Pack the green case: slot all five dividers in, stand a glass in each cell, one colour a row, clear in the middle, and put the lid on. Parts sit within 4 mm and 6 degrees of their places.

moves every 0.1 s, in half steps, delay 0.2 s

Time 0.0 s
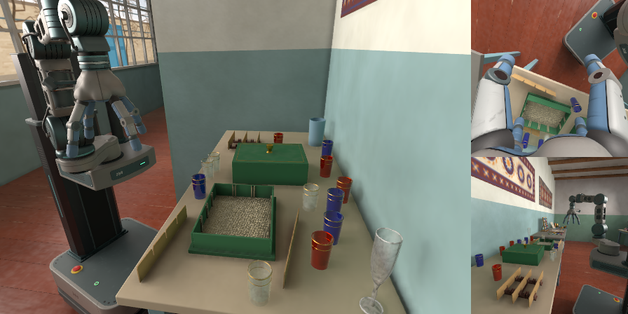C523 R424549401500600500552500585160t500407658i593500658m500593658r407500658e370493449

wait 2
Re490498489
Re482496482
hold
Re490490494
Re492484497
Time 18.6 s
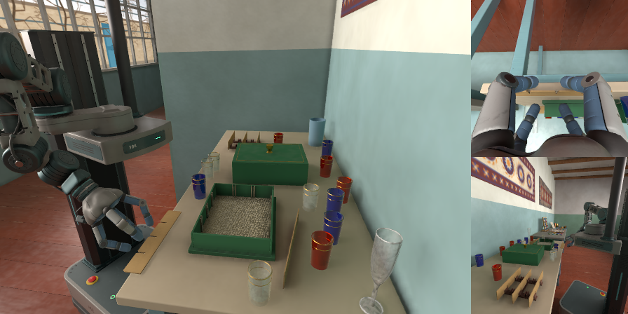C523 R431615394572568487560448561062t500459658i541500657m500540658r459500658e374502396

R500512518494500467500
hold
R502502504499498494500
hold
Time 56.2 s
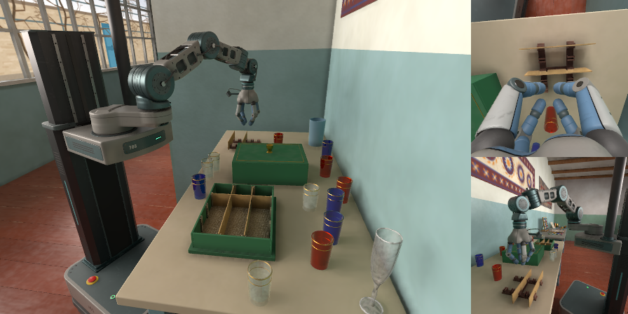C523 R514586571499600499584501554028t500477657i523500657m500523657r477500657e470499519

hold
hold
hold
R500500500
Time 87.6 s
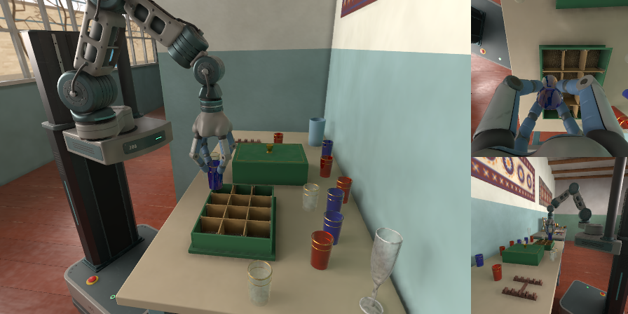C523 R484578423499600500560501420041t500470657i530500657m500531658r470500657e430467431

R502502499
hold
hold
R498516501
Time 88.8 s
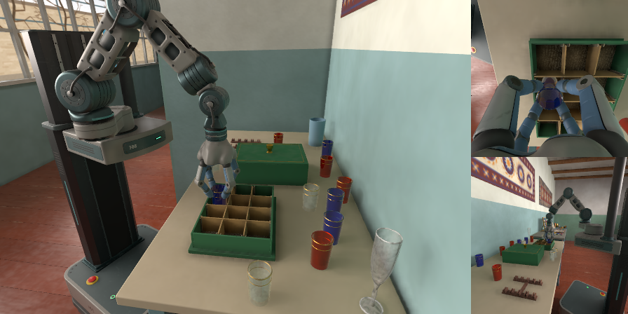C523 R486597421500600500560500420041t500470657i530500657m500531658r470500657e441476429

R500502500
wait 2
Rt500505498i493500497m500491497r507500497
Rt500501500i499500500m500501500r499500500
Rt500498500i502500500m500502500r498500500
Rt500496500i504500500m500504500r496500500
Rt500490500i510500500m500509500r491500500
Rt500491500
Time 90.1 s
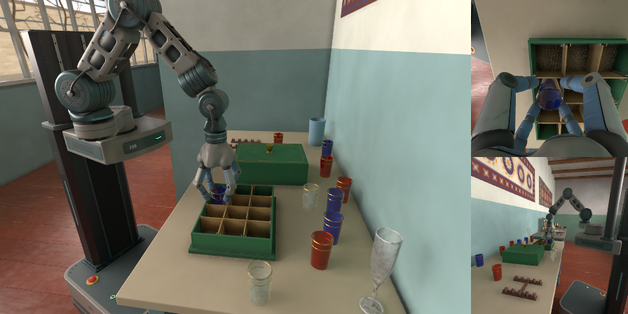C523 R486598421500600500560500420062t500459658i540500657m500540658r460500657e442477429

R498444508500502500500
R494436523
R488440550501502502500
R480454581501504502500
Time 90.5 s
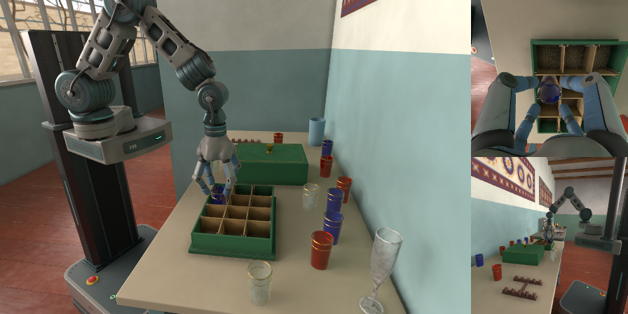C523 R486592422500600500559500420062t500460658i540500657m500541657r460500657e438473430

R475472602500508500500
R474488612500510500500
R474500612501510502500
R472506613501510502500
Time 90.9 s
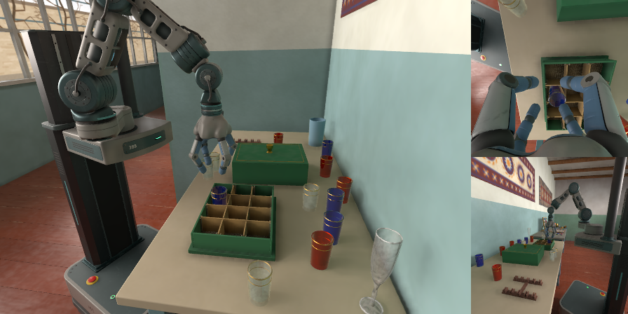C523 R482582437500600500557500418062t500460658i540500657m500541657r460500657e430467437

R472510613500510500500
R472514613502510499500
R475522606503510501500
R477526596501508502500
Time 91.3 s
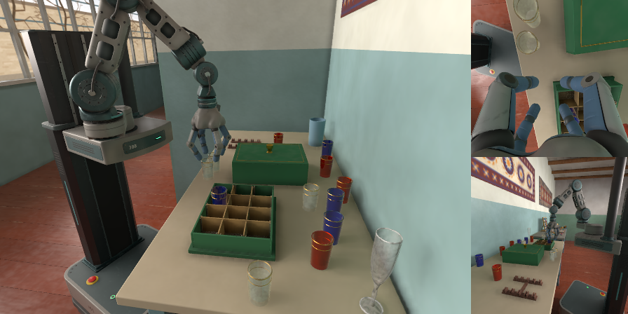C523 R476583461500600499550499414062t500460658i540500657m500541657r460500657e430465446

R482530576500506500500e516516543
R488532550e519518535
R493526524e517516523
R498514510
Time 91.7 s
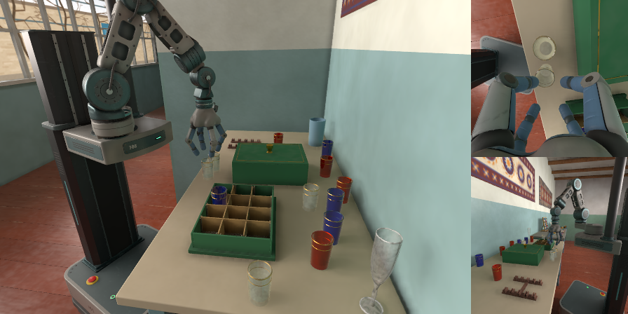C523 R472588481500600499545499411062t500460658i540500657m500541657r460500657e434466457

hold
hold
hold
R500512500
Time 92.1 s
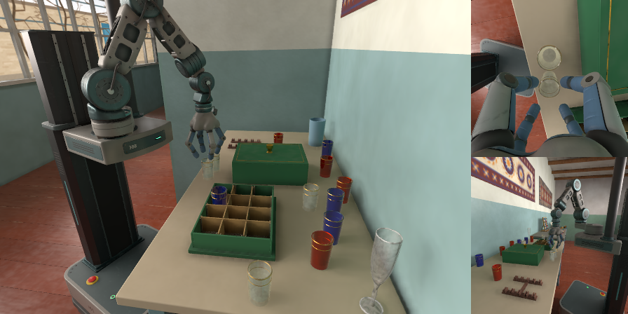C523 R471592484500600500545500411062t500460658i540500657m500541657r460500657e436468460

R499524503
R499534503
R501536502
R500532500
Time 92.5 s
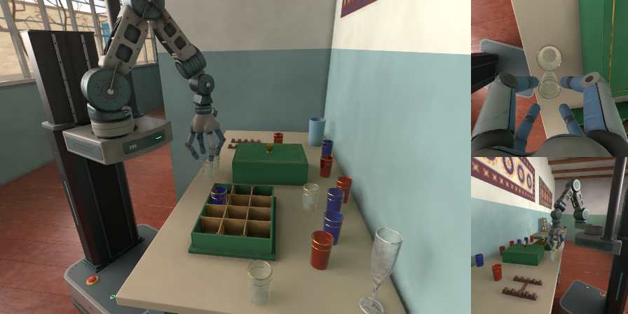C523 R471594484500600500545500411062t500460658i540500657m500541657r460500657e438469461

R500522500
R500512500
hold
hold
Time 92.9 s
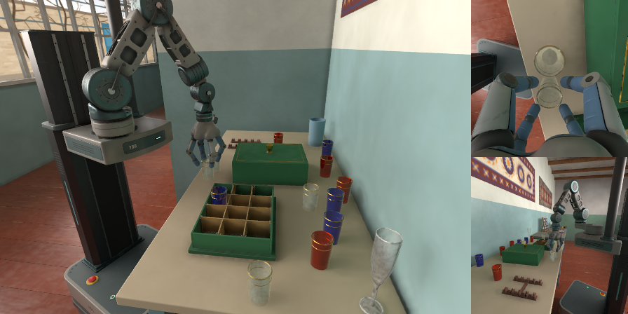C523 R471601484500600500545500411062t500460658i540500657m500541657r460500657e442473464

hold
Rt500505500i495500500m500496500r504500500
hold
Rt500505500i495500500m500496500r504500500
Rt500505500i495500500m500496500r504500500
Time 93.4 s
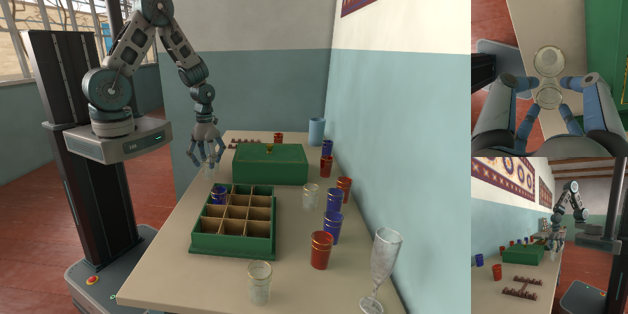C523 R471601484500600500545500411058t500462658i538500657m500539657r462500657e442473464

Rt500505500i495500500m500496500r504500500
Rt500505500i495500500m500496500r504500500
Rt500505500i495500500m500496500r504500500
Rt500505500i495500500m500496500r504500500
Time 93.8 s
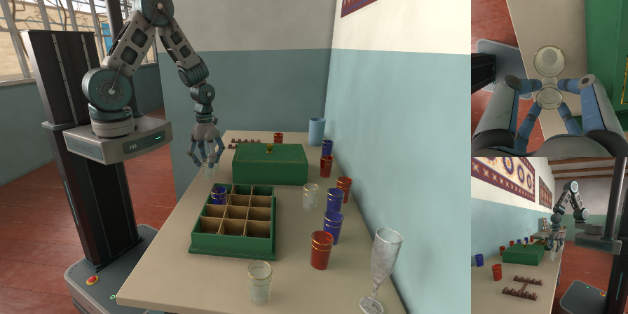C523 R471601484500600500545500411047t500469658i532500657m500534657r466500657e442473464

Rt500501500i499500500m500501500r500500501
Rt500504498i494500498m500494498r506500498
Rt500508496i488500495m500488496r512500495
Rt500511495i484500493m500484494r516500493
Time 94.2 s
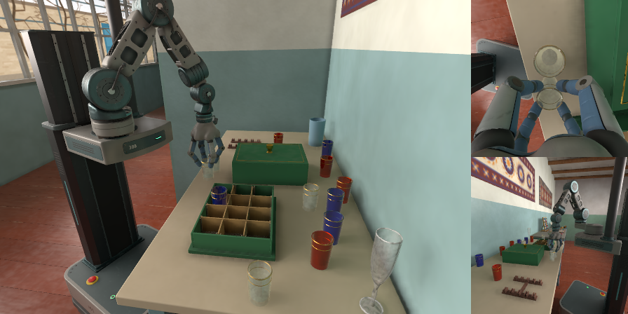C523 R471601484500600500545500411044t500471658i530500658m500534658r468500658e442473464

R501486497t500510496
R502464495r514500495
R507438483
R515420465500498500500
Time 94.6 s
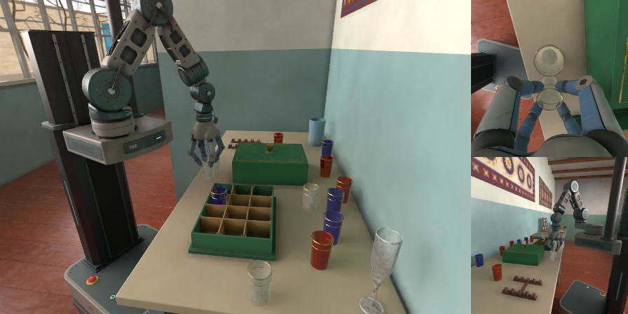C523 R471599484500600500545500411040t500473657i529500657m500532657r470500657e442473464

R525416446
R534424427501496502500
R541436415499494503500
R546448407498492501500
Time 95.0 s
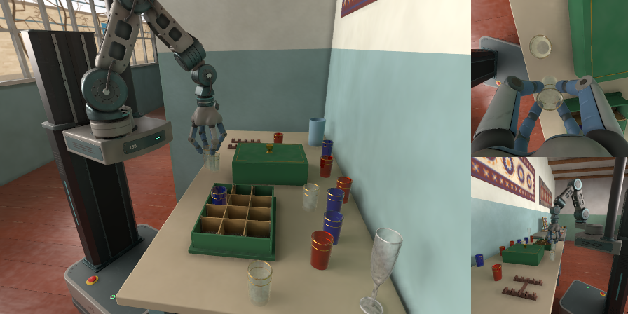C523 R475583476501600501546500411040t500473657i529500657m500532657r470500657e433465454

R547460405500492500500
R546470400500492500500
R547478398499490498500
R547484398497490499500
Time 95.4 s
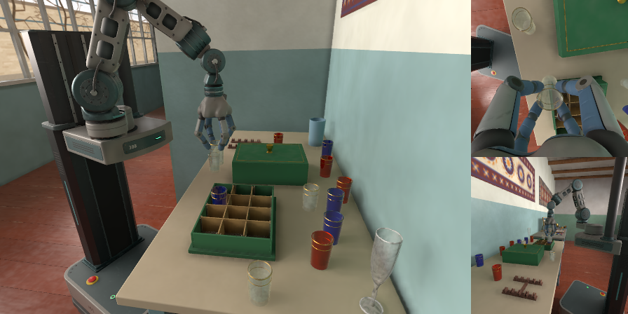C523 R484573456500600501551501414040t500473657i529500657m500532657r470500657e429463444

R547494398498492501500
R550504398500492500500
R545520406499492498500
R537538421e541536467
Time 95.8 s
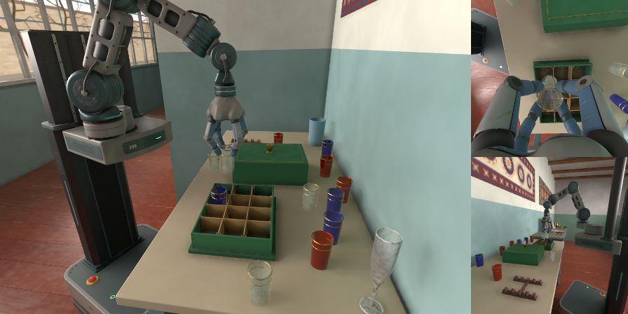C523 R494571434499600501556501417040t500473657i529500657m500532657r470500657e433466437

R527550445497498499500
R515550469
R506536490
hold
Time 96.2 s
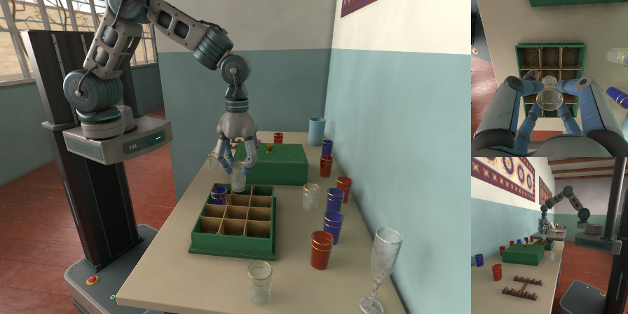C523 R501579419499600500559501419040t500473657i529500657m500532657r470500657e442473430

hold
hold
R500500500
R500502500
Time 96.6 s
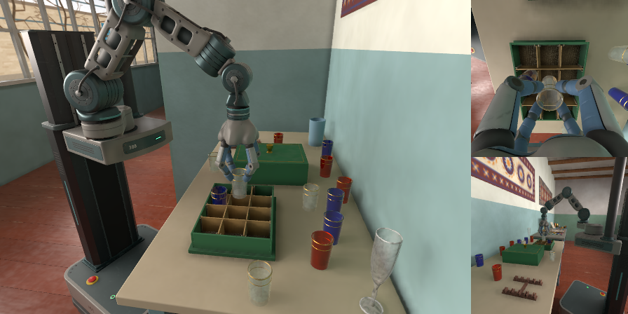C523 R501582419500600500559500419040t500473657i529500657m500532657r470500657e444475429

R499516503t500508497i486501494m500485494r514501494
R497534504
R499552503
R498560501i485501494r514501494
R500554500i485501494r514501494
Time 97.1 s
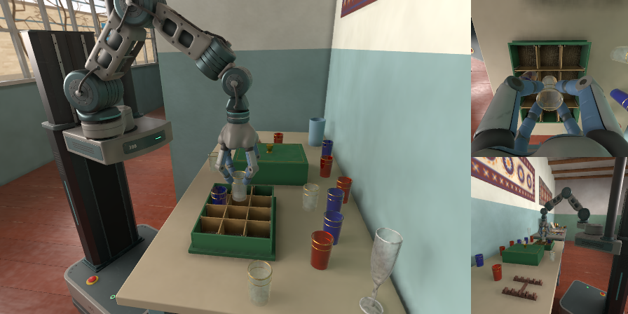C523 R501586419500600500559500419040t500472657i529500657m500532657r470500657e446476429

R500540500i485501494r514501494
R500524500i485501494r514501494
R498514501i485501494r514501494
Ri485501494r514501495
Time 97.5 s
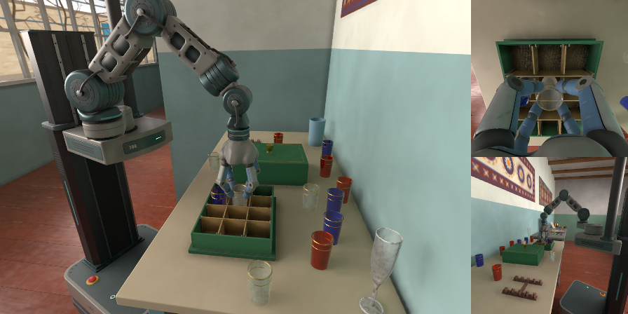C523 R501597419500600500559500419040t500472657i529500657m500532657r470500657e451481429

Ri486501494r514501495
R500502500i486501494r514501495
Ri486501494r514501494
Ri486501494r514501494
Rt500504498i493501497m500493497r507501497
Rt500499500i500500501m500501500r500500501
Rt500498500i502500500m500502500r498500500
Rt500496500i504500500m500504500r496500500
Rt500489500i510500500m500509500r490500500
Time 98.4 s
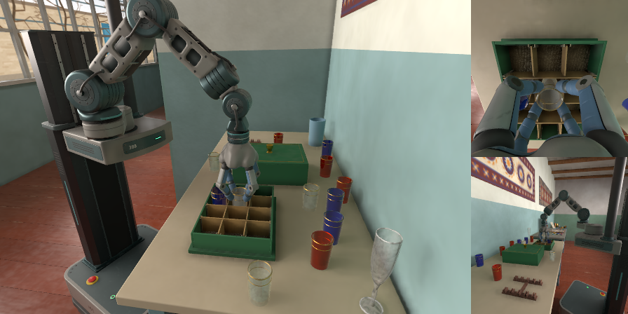C523 R501598419500600500559500419043t500471657i530500657m500533657r468500657e452482429

Ri510500500m500509500
Ri507500500m500504500r495500500
Rr499500500
R500488500
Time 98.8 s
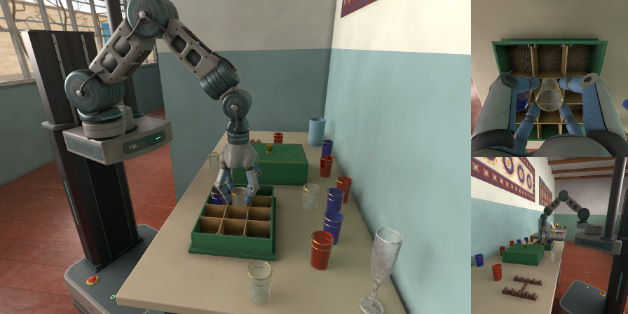C523 R501599419500600500559500419061t500461657i539500657m500541657r460500657e452482429

R500466500
R497446506
R493434520
R486438546
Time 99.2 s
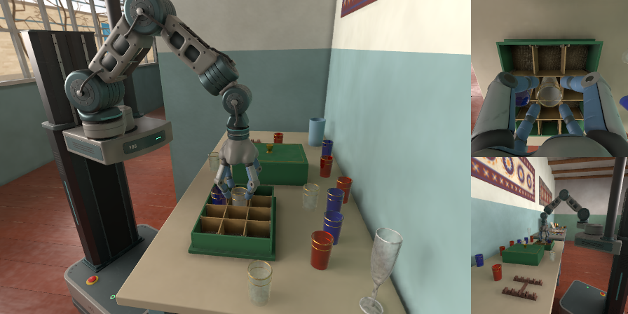C523 R501594419500600500559500419062t500460657i541500657m500541657r460500657e450480429

R477450576
R471468595
R469486603e470480541
R468498606
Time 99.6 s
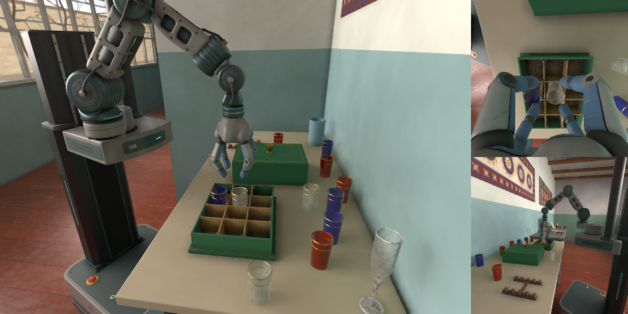C523 R498582431500600500559499419062t500460657i541500657m500541657r460500657e443472434

R466502607
R467504608
R466506607
R468508606
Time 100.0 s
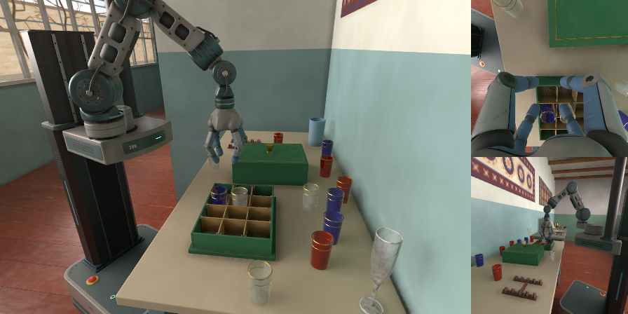C523 R491582453500600499559499419062t500460657i541500657m500541657r460500657e438469443

R468510606
R468512606
R467514604
R467518599
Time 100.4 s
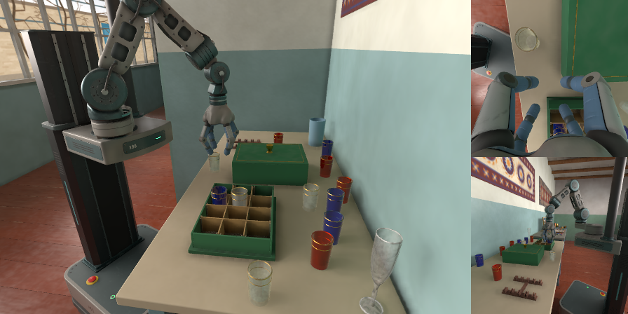C523 R484583475500600499559499419062t500460657i541500657m500541657r460500657e438467453

R471524590
R479526570
R486528546
R493522524502498499500
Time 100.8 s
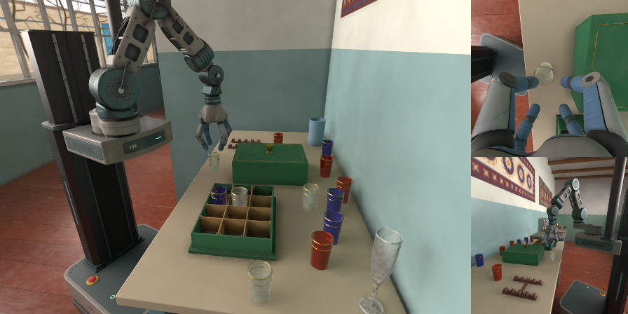C523 R478588495500600499559500419062t500460657i541500657m500541657r460500657e440468464

R496512509
hold
R500500500
hold
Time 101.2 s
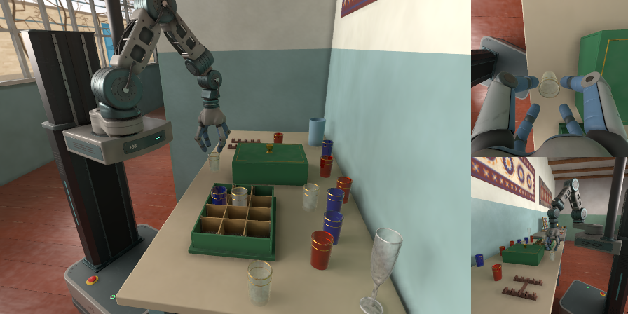C523 R476592500500600500560500420062t500460657i541500657m500541657r460500657e442471469

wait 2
R499512498
R499524498
R500534500e511524512
R500536500e514522513
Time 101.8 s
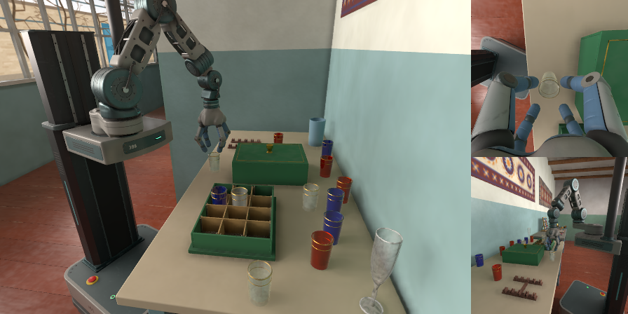C523 R476592500500600500560500420062t500460657i541500657m500541657r460500657e443471470

R499532498e513516511
R500524500
hold
R500502500
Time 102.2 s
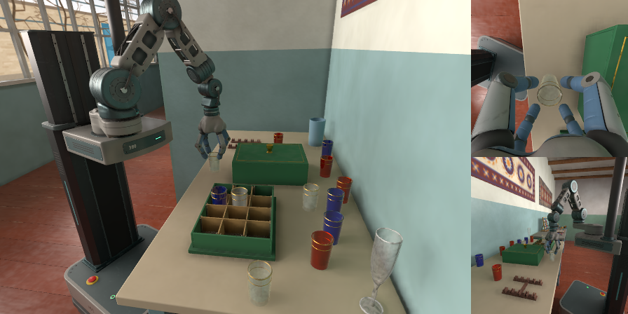C523 R476600500500600500560500420062t500460657i541500657m500541657r460500657e446475472

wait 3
Rt500504500i495500500m500496500r504500500
hold
Rt500504500r504500500
Rt500504500i495500500m500497500r504500500
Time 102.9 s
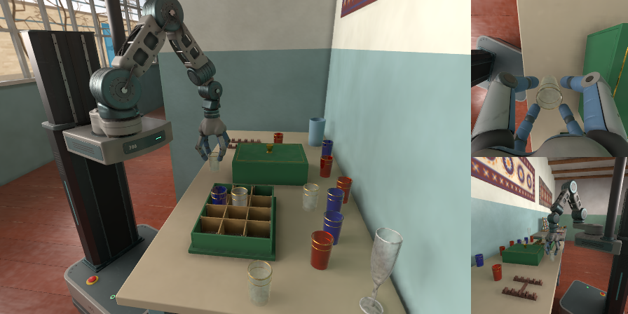C523 R476601500500600500560500420060t500461657i540500657m500540657r460500657e447476473

Rt500504500i495500500m500497500r504500500
Rt500504500m500497500r504500500
Rt500504500i495500500m500497500r504500500
Rt500504500i495500500m500497500r504500500
